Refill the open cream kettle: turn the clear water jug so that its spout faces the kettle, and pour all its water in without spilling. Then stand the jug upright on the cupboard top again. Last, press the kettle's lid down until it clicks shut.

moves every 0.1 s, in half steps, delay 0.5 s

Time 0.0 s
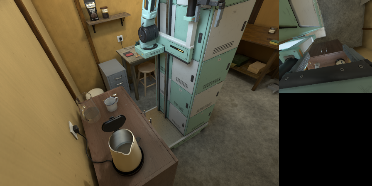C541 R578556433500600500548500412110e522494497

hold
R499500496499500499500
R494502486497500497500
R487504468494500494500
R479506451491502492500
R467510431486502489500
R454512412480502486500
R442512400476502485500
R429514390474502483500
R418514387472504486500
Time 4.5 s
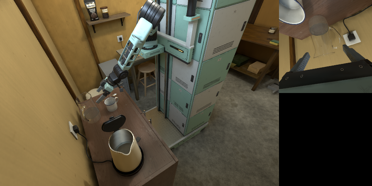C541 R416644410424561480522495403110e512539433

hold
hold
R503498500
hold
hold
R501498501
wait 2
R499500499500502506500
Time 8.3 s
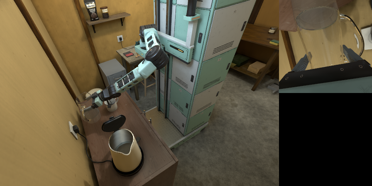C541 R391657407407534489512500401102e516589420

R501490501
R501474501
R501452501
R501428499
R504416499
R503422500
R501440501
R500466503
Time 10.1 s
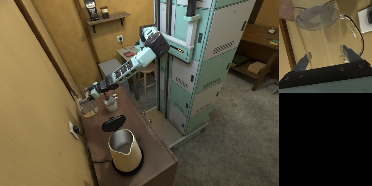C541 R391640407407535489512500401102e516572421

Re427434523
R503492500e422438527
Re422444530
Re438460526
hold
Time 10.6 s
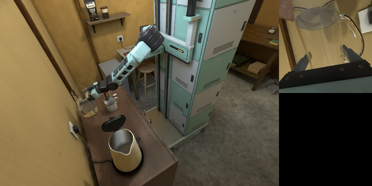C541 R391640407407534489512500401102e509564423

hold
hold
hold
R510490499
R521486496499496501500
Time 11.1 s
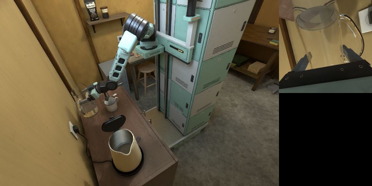C541 R391640407407534489512500401102e492550429

R538480490499492501500
R551476486499490501500
R568472480499488501500
R583466476499484501500
R597462470499480501500
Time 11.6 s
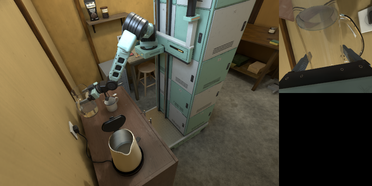C541 R392640407407535489512500401102e491549430

R605460469500478503500
R610462466499478504500
R613466466497478503500
R612470464499480501500
R610474463499480501500
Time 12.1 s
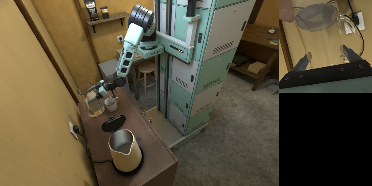C541 R407635402409535478523500403102e499542432

R612480459499480501500
R612486456499482501500
R612492453499484501500
R607498449499484501500e528500506
R606500442497484500500e511502500
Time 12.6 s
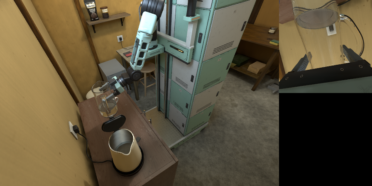C541 R433628393414535462541500409102e513532438

R602500437499484501500e501506496
R600500433499484501500e510514493
R596500432497484500500e513518490
R593498426497484500500
R587494420497484500500
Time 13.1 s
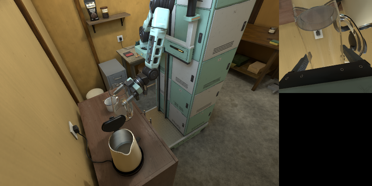C541 R460627381421534450554501416102e525529441

R585494415499482501500
R579494409497480500500
R570496404499480501500
R556496401499480501500
R542498398499482501500
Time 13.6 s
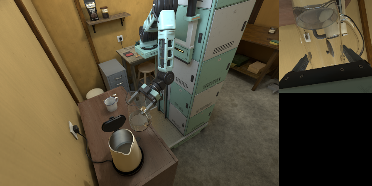C541 R484628364428534440564501423102e528532439

R529502394499482499500
R511504392499484499500
R497504395497484500500
R484502405494488497500
R480500421493490493500
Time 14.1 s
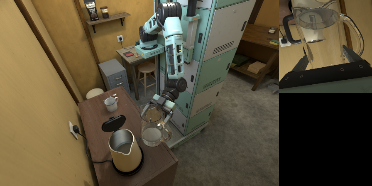C541 R500630340438534429575501434102e531541435

R477496438490496487500
R476490453487498484500
R479484470484502479500e483514494
R482478485482506476500
R483474494479508473500
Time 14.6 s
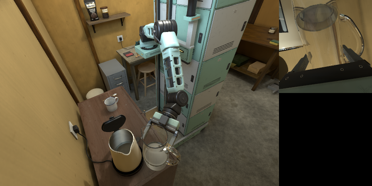C541 R501633314447534422583498444102e526557427

R483472500477508472500
R482472501476508470500
R484472504476508470500
R483472506476508470500
R479474507476508470500
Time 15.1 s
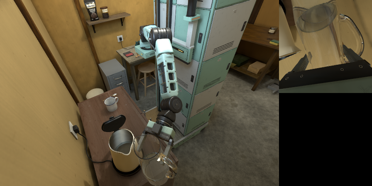C541 R496632305452533419580478444102e520565423

R480476506474508472500
R480476509474508472500
R480476509476508473500
R482478510477508475500
R484478507479506479500
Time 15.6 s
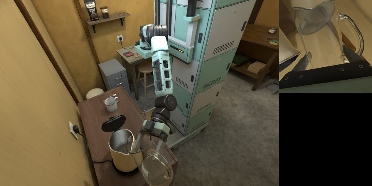C541 R491627305454529416567449446102e516561424

R490482507482504482500
R492484506486504486500
R494486506489504492500
R501490504491502494500
R503492503491500494500
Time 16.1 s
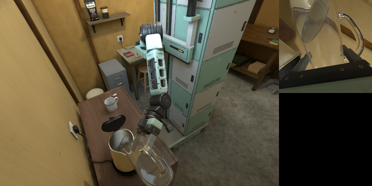C541 R485624306454524414551428453102e510558425

hold
hold
hold
hold
hold
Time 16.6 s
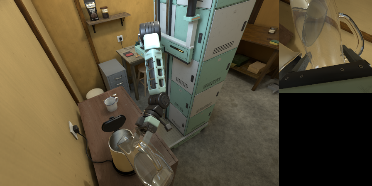C541 R484623307454521414544421457102e508557425

R503488503
hold
R503488503
hold
hold
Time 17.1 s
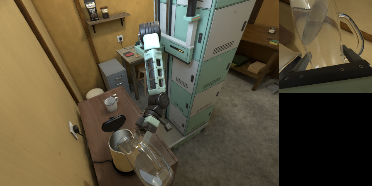C541 R484623307454521414544421457102e508557425

R500490503491502494500
R499488504489502492500
R494486506483504486500
R490482507479506482500
R489480509474506477500
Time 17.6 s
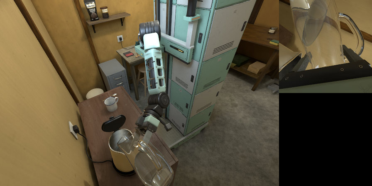C541 R484622307454521414544421457102e508557425

R489480509473506476500
R492482509473506476500
R490484507476506479500
R493486507480502483500
R496486507482500485500
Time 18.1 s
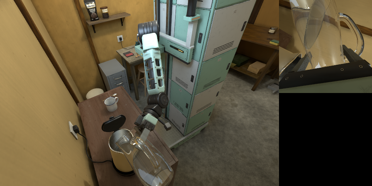C541 R482621308453517413536414464102e506557425

R499486507483500486500
R499488507486502489500
R497488506487502490500
R499488504489500492500
R499488504487500493500
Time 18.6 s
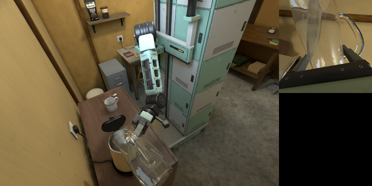C541 R480619309452510413520405478102e502557425

R501490504487500493500
R501490504489500492500
R499490504489500492500
R497490506489500492500
R499490504489500492500
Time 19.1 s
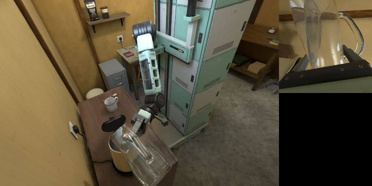C541 R479618310453508412514402484102e501556425

R499490504489500492500
R499488504489502492500
R499492504489502492500
R499490504490500493500
R499490504487498493500
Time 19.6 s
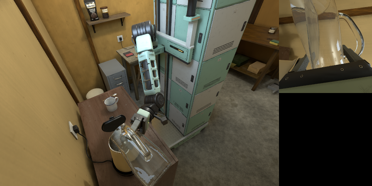C541 R479617311453505412509401489102e499557425

R500488506489500492500
R500490506489500492500
R500488506490500493500
R497490506490500493500
R499490504490502493500
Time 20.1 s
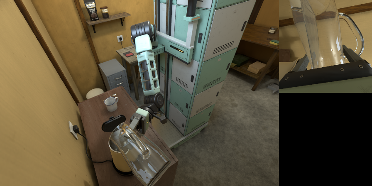C541 R478617311453503412505400494102e498557425

R499490504490502493500
R499492504490500493500
R497490506490500493500
R497490506490500493500
R500490506489500492500
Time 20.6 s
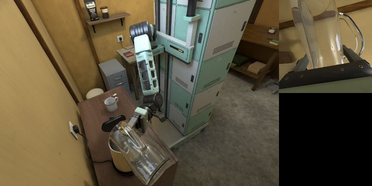C541 R477616312453501412501400499102e497557426

R500492506490500493500
R500492506490500493500
R499490504490500493500
R499490504490500493500
R499492504490500493500
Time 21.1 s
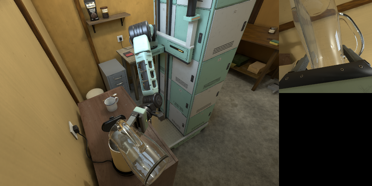C541 R476615313453498412496400504102e496557426

R499492507490500493500
R497490506489500492500e503500500
R497488506489500492500e501498501
R497488506489500492500
R497490508489500492500
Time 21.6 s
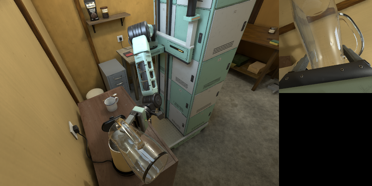C541 R476615314453496412492401509102e495557426

R496490507487500490500
R496492507487500490500
R496492507487500490500
R497492508489500492500
R499492507490500493500
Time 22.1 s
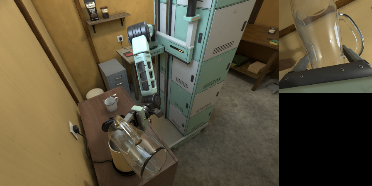C541 R475614315453493412486402515102e494557426

hold
R500492503494500497500
hold
hold
hold
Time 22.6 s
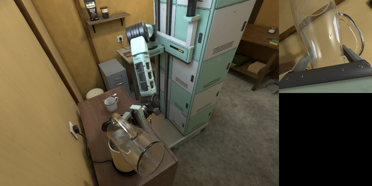C541 R474613316452490413480405522102e493558426

hold
hold
hold
hold
hold
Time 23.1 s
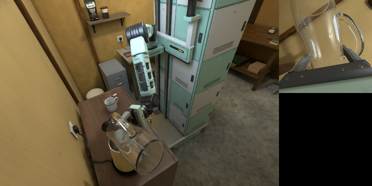C541 R473613316452489413479405524102e492558426

hold
hold
hold
hold
hold
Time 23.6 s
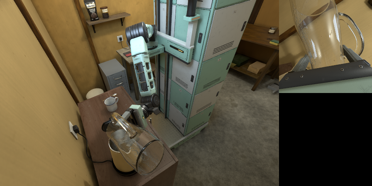C541 R473613316452489413479405524102e492558426

hold
hold
hold
hold
hold
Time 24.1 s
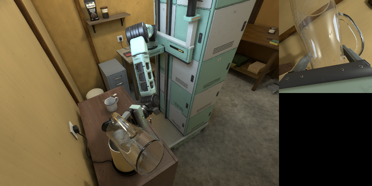C541 R473613316452489413479405524102e492558426

hold
hold
hold
hold
hold
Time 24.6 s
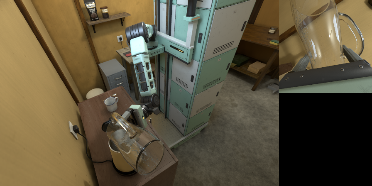C541 R473613316452489413479405524102e492558426

R501494501499500499500
R503496500501500501500
R506496497504500504500
R511498494507500510500
R514500491513500516500
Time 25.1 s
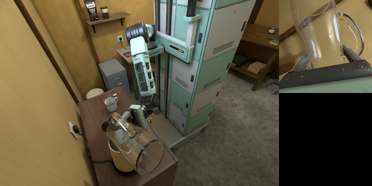C541 R473613316452489413479405524102e492558426

R516506487520500520500
R516506487524500524500
R517504486526500525500
R518504487526500525500
R516504487524500524500
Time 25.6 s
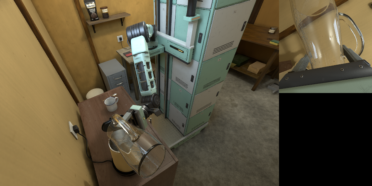C541 R474614315453492412484403517102e493557426

R516506490524498524500
R516506490524498524500
R517506491524496524500
R518504493523496525500
R520506494523494525500
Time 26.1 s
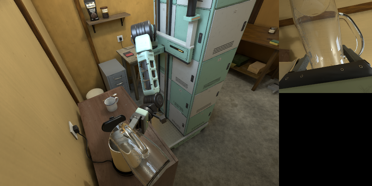C541 R478617311453504412507401492102e498557426

R523506494523492525500
R524506498521492524500
R530504515520492523500
R534502537520492523500
R538500564518494521500
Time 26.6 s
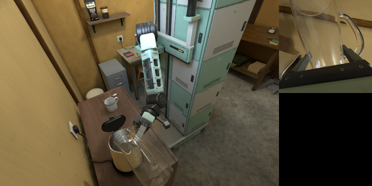C541 R481620309453515413531410468102e504556425

R537496585517494520500e538436530
R536496603514494520500e538430535
R527496612516494521500e530432538
R513500615516494521500e520438537
R499502615516494521500e511446534
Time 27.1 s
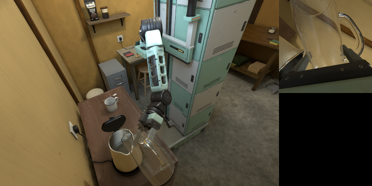C541 R488623312455524414552428453102e510553426

R481508613514494523500e502456530
R466512610514494523500
R451516603514494523500
R438518596514492523500
R427522588514494523500
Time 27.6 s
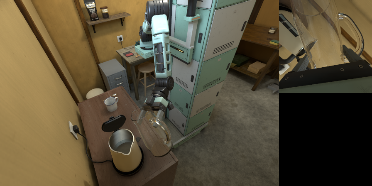C541 R494624338455529416567448446102e518537434

R420524581514494523500
R413526571513496521500
R407530565511496520500
R403532558509498517500
R403534550507498513500
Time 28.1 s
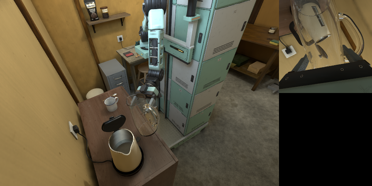C541 R484628363455532417579472446102e516529440

R404538540506500508500
R408542533
R424548526
R441552520500500500500e456558476
R466552511
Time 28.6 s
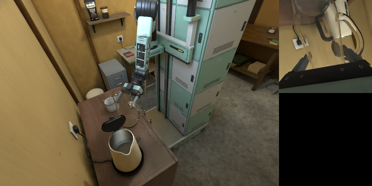C541 R461636379452533419584492447102e506532437

R484548507
R499536504
R500524503
R501510501
R501506501501500501510
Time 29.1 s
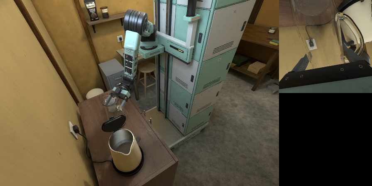C541 R442649385451533419585495447102e491545431

hold
hold
R503498503
hold
hold
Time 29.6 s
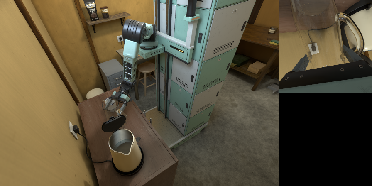C541 R440657386451534419585495447102e489554428

hold
hold
hold
hold
R501500501
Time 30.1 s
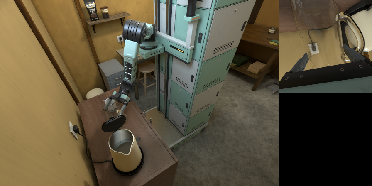C541 R441657386451534420585496447110e489554428

R501502501
hold
hold
hold
hold
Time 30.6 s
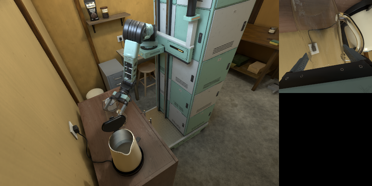C541 R441657386451534420585496447110e489554428

R501498501501500501500
R503498503503500503500
R507498510504500504500
R513496518503500506500
R520492531
